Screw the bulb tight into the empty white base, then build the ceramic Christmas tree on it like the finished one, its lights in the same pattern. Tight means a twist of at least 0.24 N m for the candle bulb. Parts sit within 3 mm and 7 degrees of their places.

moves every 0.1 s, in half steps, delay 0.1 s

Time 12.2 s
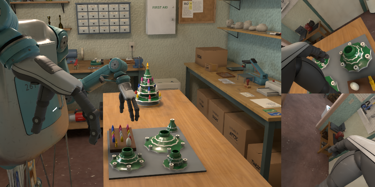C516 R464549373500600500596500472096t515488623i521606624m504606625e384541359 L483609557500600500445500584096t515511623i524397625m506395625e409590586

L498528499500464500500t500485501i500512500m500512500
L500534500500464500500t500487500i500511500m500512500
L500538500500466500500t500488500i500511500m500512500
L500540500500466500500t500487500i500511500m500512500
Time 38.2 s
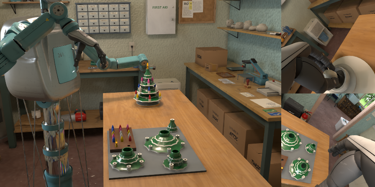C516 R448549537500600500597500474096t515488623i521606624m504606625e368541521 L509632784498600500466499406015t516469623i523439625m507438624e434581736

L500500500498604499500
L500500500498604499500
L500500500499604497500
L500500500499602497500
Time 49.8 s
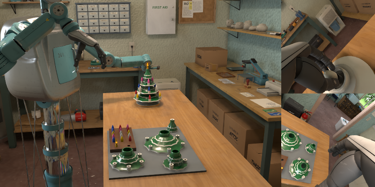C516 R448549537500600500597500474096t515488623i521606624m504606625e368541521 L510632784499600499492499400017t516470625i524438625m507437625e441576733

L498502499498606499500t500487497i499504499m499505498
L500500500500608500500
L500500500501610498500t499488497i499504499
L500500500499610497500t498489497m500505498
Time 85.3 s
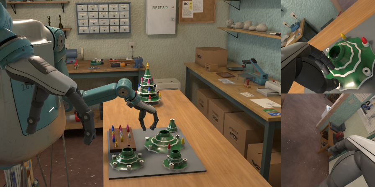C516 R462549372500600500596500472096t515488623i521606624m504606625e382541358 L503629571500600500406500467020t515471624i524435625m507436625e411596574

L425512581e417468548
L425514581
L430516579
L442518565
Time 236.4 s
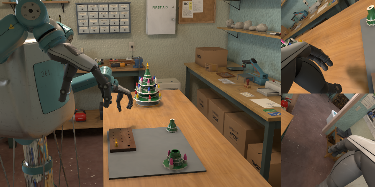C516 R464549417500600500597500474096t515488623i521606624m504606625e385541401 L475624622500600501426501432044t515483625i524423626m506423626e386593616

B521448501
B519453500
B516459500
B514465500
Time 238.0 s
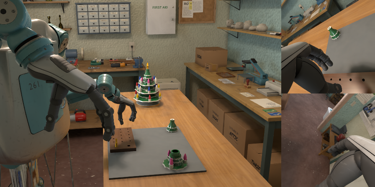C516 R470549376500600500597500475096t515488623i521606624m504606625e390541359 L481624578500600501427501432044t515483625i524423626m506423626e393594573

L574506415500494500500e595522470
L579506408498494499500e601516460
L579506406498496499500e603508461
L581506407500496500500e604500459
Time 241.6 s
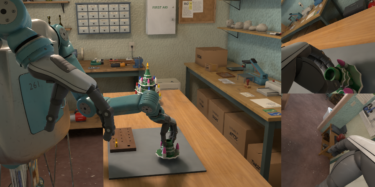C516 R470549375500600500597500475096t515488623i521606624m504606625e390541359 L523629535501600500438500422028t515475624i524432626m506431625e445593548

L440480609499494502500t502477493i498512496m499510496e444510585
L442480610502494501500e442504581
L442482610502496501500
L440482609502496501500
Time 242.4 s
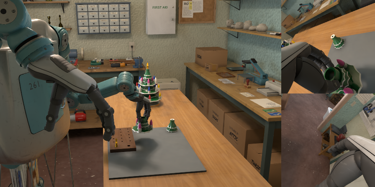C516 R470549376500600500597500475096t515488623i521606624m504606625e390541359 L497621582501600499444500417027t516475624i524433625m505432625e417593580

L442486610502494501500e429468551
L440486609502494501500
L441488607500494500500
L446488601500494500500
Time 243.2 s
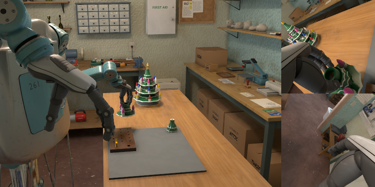C516 R470549376500600500597500475096t515488623i521606624m504606625e390541359 L476616620500600500450500414027t515475624i524433625m505432625e392582594

L499500502
L500500500
hold
hold
L500500500
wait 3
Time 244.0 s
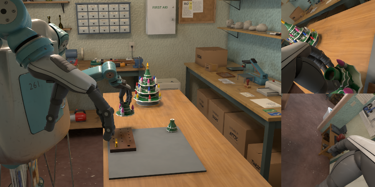C516 R470549376500600500597500475096t515488623i521606624m504606625e390541359 L476617621500600500450500413027t516475624i524433625m505432625e391582594

B499502500
B497508500
B494515500
B490523499
B487531499
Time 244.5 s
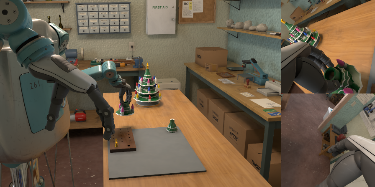C516 R469549378500600500597500475096t515488623i521606624m504606625e390541363 L476616624500600500450500413027t516475624i524433625m505432625e391582598

L498500504 B484538499
B482543499
B480548498
B478553498
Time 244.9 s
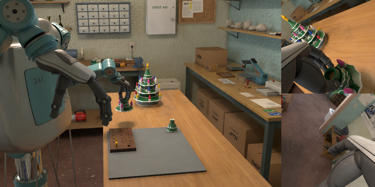C516 R466549396500600500597500474096t515488623i521606624m504606625e387541380 L474617642500600500450500414027t516475624i524433625m505432625e389582615

B476557499
B474560499
B474562498
B474563498
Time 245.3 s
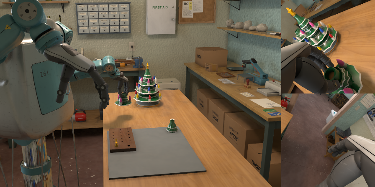C516 R462549423500600500597500474096t515488623i521606624m504606625e382541407 L470617668500600500449500414027t516475624i524433625m505432625e385582642

B474562498
B474561498
B475559498
B477556499
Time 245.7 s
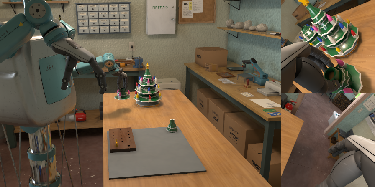C516 R457549453500600500596500473096t515488623i521606624m504606625e377541438 L467617698500600500449500414027t516475624i524433625m505432625e382582673

B479552499
B481547498
Lt501477493m501509497 B483541498
B485534499
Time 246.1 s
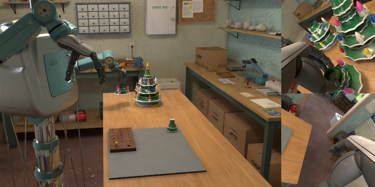C516 R454549478500600500596500473096t515488623i521606624m504606625e374541463 L465617724500600500448500414027t516475624i524433625m505432625e380582698

B488528500
B491521500
B494513499
hold
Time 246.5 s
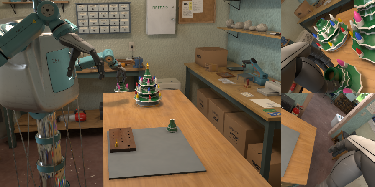C516 R452549492500600500596500473096t515488623i521606624m504606625e372541477 L463617738500600500448500415027t515475624i524433625m507431625e378582712

hold
hold
hold
hold
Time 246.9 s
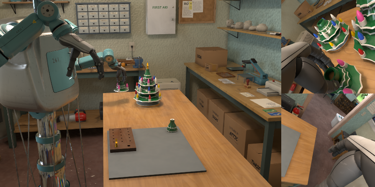C516 R451549493500600500596500472096t515488623i521606624m504606625e371541478 L463617738500600500448500415027t515475624i524433625m507431625e378582713

hold
hold
hold
L502478525500492500500
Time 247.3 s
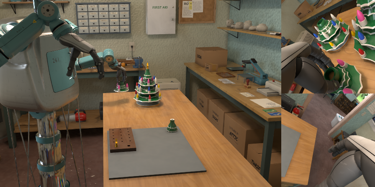C516 R451549493500600500596500472096t515488623i521606624m504606625e371541479 L463617738500600500448500415027t515475624i524433625m507431625e378582713

L511458552500482500500
L536450565500478500500
L563450566500480500500
L578454568500482500500
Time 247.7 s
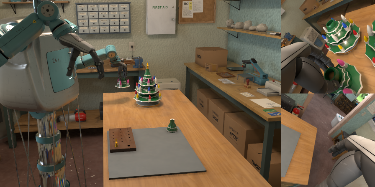C516 R451549493500600500596500472096t515488623i521606624m504606625e371541479 L466610747500600500457500410027t515475624i524433625m507431625e385581717

L580462567500482500500t503477493i498512497e597462539
L580468568502484501500
L582470569503484499500
L583474570501484498500
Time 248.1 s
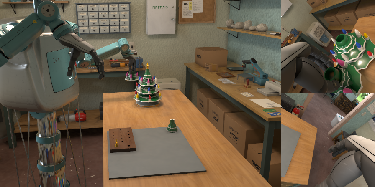C516 R451549493500600500596500472096t515488623i521606624m504606625e371541479 L483602762499600499469499405027t515475624i524433625m507431625e406573725

L582478567501484498500
L572484561503484499500
L561490552503484499500e584444492
L553496544501484498500e581446482
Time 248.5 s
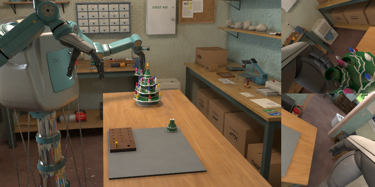C516 R451549493500600500596500472096t515488623i521606624m504606625e371541479 L500597776499600499481499402027t515475624i524432625m507431625e427561727

L541506537501486498500
L529514523503490499500
L516510509
hold
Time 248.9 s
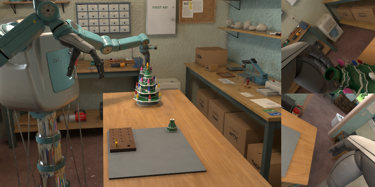C516 R451549493500600500596500472096t515488623i521606624m504606625e371541479 L508598784500600499492499400027t515475624i524432625m507431625e442551723

L503500499
hold
hold
hold
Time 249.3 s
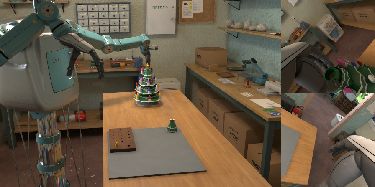C516 R451549493500600500596500472096t515488623i521606624m504606625e371541479 L509598784500600500492500400027t515475624i524433625m507431625e443551722

hold
L501502498
L501508498503502499500
L501510498504502500500
L500510500503502499500t504477493m499510497
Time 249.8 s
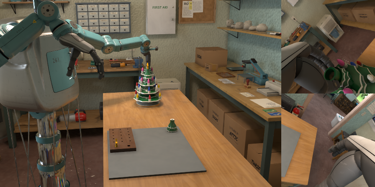C516 R451549493500600500596500472096t515488623i521606624m504606625e371541479 L509599784500600501491501400027t515475624i524433625m507431625e443552722

L500510500
L500510500
L500510500
L501510498
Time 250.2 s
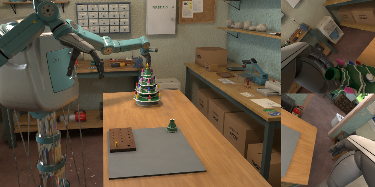C516 R451549493500600500596500472096t515488623i521606624m504606625e371541479 L509602784501600502491502400027t517475624i523432625m506432625e442553722

L501512498
L500512500
Lt501477493i499513496
L500502500
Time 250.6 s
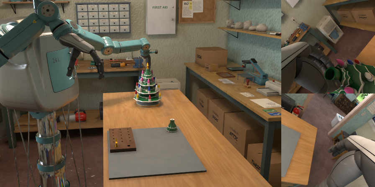C516 R451549493500600500596500472096t515488623i521606624m504606625e371541479 L509604784501600502491502400027t517474624i523432625m506432625e443553721

hold
hold
L500500500500504500500
L500500500500508500500t500483496i498510498m500507498
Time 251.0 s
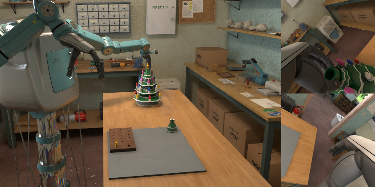C516 R451549493500600500596500472096t515488623i521606624m504606625e371541479 L509604784501600502491502400027t517475624i524433625m506432625e443553721

Lt500494499i499503499m500502499
L500500500500502500500t500501500i500499500m500499500
Li500499500m500499500
Lt500502500i500498500m500498500
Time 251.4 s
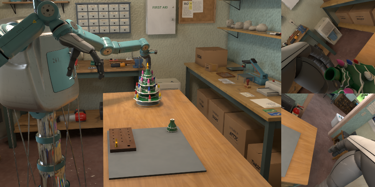C516 R451549493500600500596500472096t515488623i521606624m504606625e371541479 L509604784501600502487502401029t516476624i524432625m506431625e442554722

Lt500502500i500498500m500498500
Lt500505500i500494500m500494500
Lt500505500
Lt499504500m501496500
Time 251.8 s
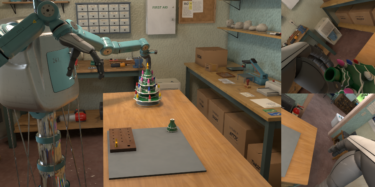C516 R451549493500600500596500472096t515488623i521606624m504606625e371541479 L509604784501600502487502401038t516480624i524427626m506427625e442554722

hold
L500498500
L500480500
L496462498500502500500t500496500i500503500m500503500
L482464486500508500500t500495500i499502500m500502500
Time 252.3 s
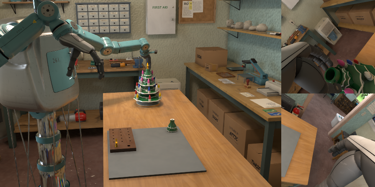C516 R451549493500600500596500472096t515488623i521606624m504606625e371541479 L510603784501600502487502401043t515482624i524425626m507424625e441554722

L465478470500514500500t500488498i499506499m500505499
L449492450499518502500t500498500i500501500m500501500e414548524
L439498439497520501500t500492498i500505499m500505499e411562506
L429504431497522501500t500504501i500499501m500500501e406564497
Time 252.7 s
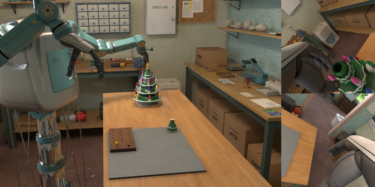C516 R451549493500600500596500472096t515488623i521606624m504606625e371541479 L503597778501600503478503403030t515474624i523429625m506428625e428559728

L419506418500524500500i500499500
L415512403499526502500
L419514394497524501500
L428516387497524501500
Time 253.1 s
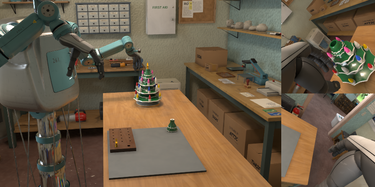C516 R451549493500600500596500472096t515488623i521606624m504606625e371541479 L487599760502600503461503408034t515477624i524428625m507428626e407573726

L441518382499524502500e428532470
L457520375499524502500e446522473
L477522371497524503500e470520474
L495524368497524501500e493520475
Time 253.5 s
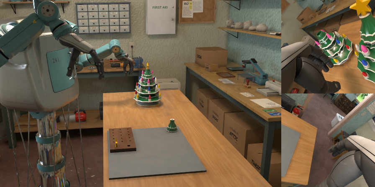C516 R451549493500600500596500472096t515488623i521606624m504606625e371541479 L474602736502600503445503416034t515478624i524428625m507428626e391580719

L512526368497524501500e516522477
L523526369497524501500e536522476
L533524371497524501500
L538524373497524501500e559534453
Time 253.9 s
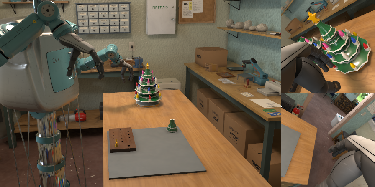C516 R451549493500600500596500472096t515488623i521606624m504606625e371541479 L476607708501600502431502427034t515478624i524428625m507428626e394584714

L544524375497522501500
L548524377498522499500
L553524379498524499500
L556526383498524499500
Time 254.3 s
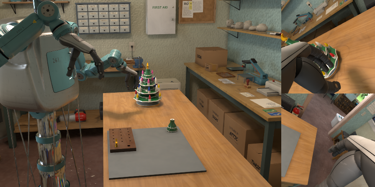C516 R451549493500600500596500472096t515488623i521606624m504606625e371541479 L485612681501600501420501439034t515478624i524428625m506428626e407591703

L560524384500522500500
L564524386499522502500
L569524388497524501500
L572524391498524499500
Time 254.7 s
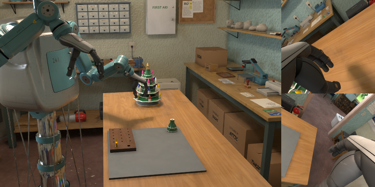C516 R451549493500600500596500472096t515488623i521606624m504606625e371541479 L497617656500600501411501454034t515478624i524428625m507428626e421594688

L576524393498524499500
L579524395498526499500e567472435
L582524398498528499500e574458444
L584524403498530499500e577446450
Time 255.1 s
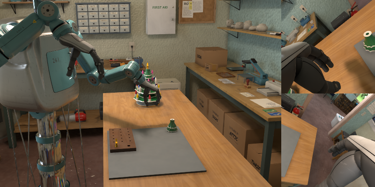C516 R451549493500600500596500472096t515488623i521606624m504606625e371541479 L513622633500600501404500471034t515478624i524428625m507428626e435590672

L585524408498532499500e572442442
L578522418497532501500
L562516435496526500500
L541510459496518498500
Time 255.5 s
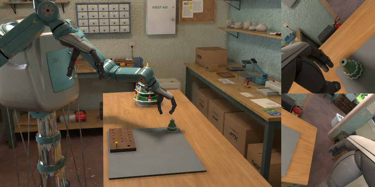C516 R451549493500600500596500472096t515488623i521606624m504606625e371541479 L531627613500600501400500493034t515478624i524428625m506428626e451578659

L519506482
hold
hold
hold
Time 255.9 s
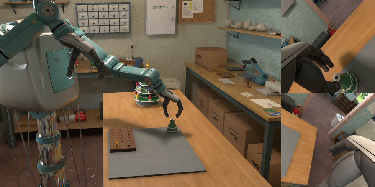C516 R451549493500600500596500472096t515488623i521606624m504606625e371541479 L536628607500600500400500501034t515478624i524428625m506428626e454572653

L502516501
L502528501
L500530500
L498526499
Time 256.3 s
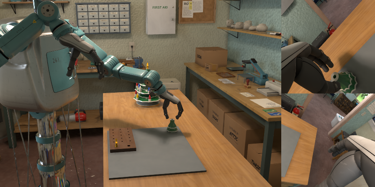C516 R451549493500600500596500472096t515488623i521606624m504606625e371541479 L537631608500600500400500501034t515478624i524428625m506428626e454572652

L500516500
L500506500
hold
Lt500497500i500502500m500504499
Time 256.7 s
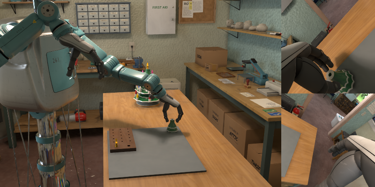C516 R451549493500600500596500472096t515488623i521606624m504606625e371541479 L536635608500600500400500501034t515478624i524428625m506428626e454572650

Lt500495500i500504500m500506499
Lt500495500i500504500m500506500
Lt500495500i500504500m500505500
Lt500496500i500504500m500505500
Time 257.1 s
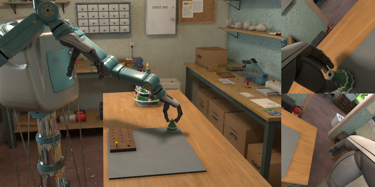C516 R451549493500600500596500472096t515488623i521606624m504606625e371541479 L536635608500600500400500501025t516473624i524432625m506434625e454572650

Lt500496500i500504500m500505500
Lt500496500i500504500m500505500
Lt499496500i500504500m500505500
Lt499500500i500504500m500500499
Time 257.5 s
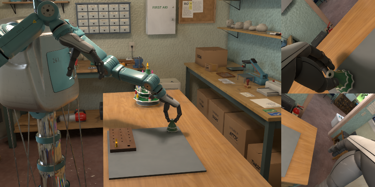C516 R451549493500600500596500472096t515488623i521606624m504606625e371541479 L536635608500600500400500501017t516469625i524436625m507439626e454572651

Li500504500m500500499
Li500505500
Li500505500
Lt500496499i500501500
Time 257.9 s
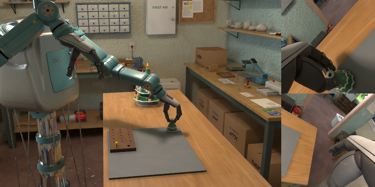C516 R451549493500600500596500472096t515488623i521606624m504606625e371541479 L536635608500600500400500501015t515470625i524441626m507438625e454572651

Lt501491498i499501499m500503499
L499498502t501489498i499502499
L500478511t501490498m500504499
L498458525t501490497i499505498m499505498
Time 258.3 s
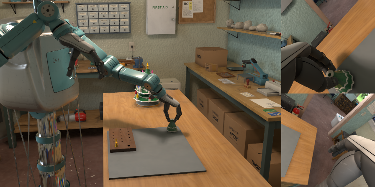C516 R451549493500600500596500472096t515488623i521606624m504606625e371541479 L536634608500600500400500501013t515467624i524441626m507438625e454572651

L494444550t501489496i499506497m499506497
L491438572m499507497
L489440587t501487496i499507498m500507497
L490444591t501485495i499507498m500507497
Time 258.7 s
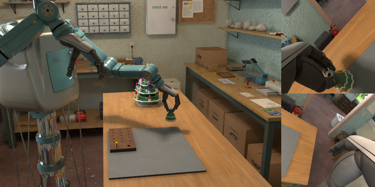C516 R451549493500600500596500472096t515488623i521606624m504606625e371541479 L535622620501600500400501501012t515467624i524441625m506439625e453576663

L489448593m500508497
L489452589e491494577
L490462574e495492563
L494474554
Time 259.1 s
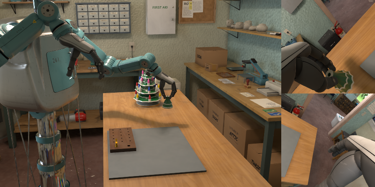C516 R451549493500600500596500472096t515488623i521606624m504606625e371541479 L533612639501600500400501501011t515467624i524442625m506439625e450578680

L496486529
hold
hold
Lt501490497i499504499m500506498
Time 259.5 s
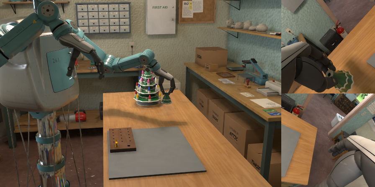C516 R451549493500600500596500472096t515488623i521606624m504606625e371541479 L532609644500600500400500501011t515467624i524442625m506439625e449577686

B500501500
B497508501
Li499505498 B492522502
B486536502
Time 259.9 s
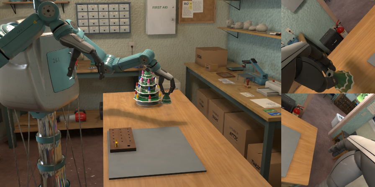C516 R452550495500600500596500473096t515488623i521606624m504606625e371541480 L532609646500600500400500501012t515467624i524441625m507438625e449577687

B483545503
B482547503
B484543503
L501500494 B488533502
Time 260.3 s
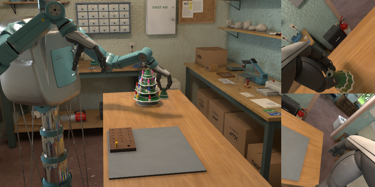C516 R450549518500600500596500473096t515488623i521606624m504606625e371541499 L530609670500600500400500500012t515467624i524441625m507439625e447577708

B493519501
hold
hold
hold
